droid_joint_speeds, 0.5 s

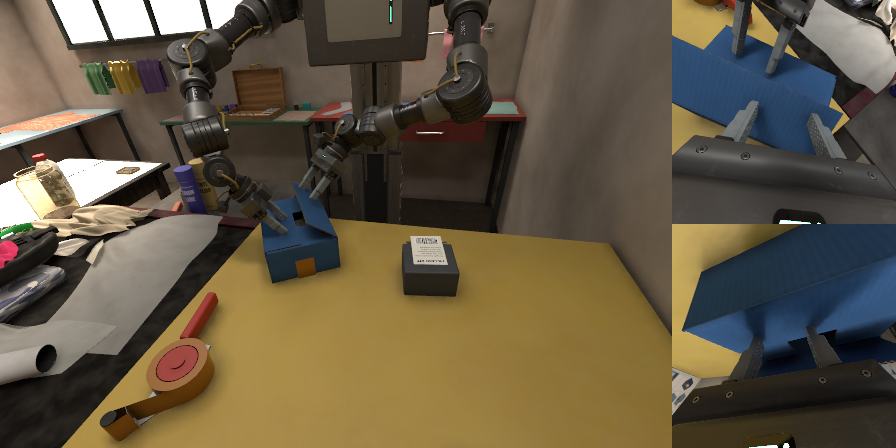R joints 69 25 -108 62 -47 29 19, 524 -166 920, -22 53 -82, -93 -38 0, 60. L joints 55 6 -115 101 1 -58 82, 399 -127 954, 49 -54 -68, -74 -67 1, 70. Torso joints 945. Base. Camera 1167 187 1366, -80 -25 -54, -25 97 -8

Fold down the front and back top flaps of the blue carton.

[0.00, 0.00, 0.00, 0.00, 0.00, 0.00, 0.00, 0.45, -0.03, -0.08, 0.05, -0.15, -0.06, 0.06, 0.01, 0.36, 0.000, 0.000, 0.000, 0.000]
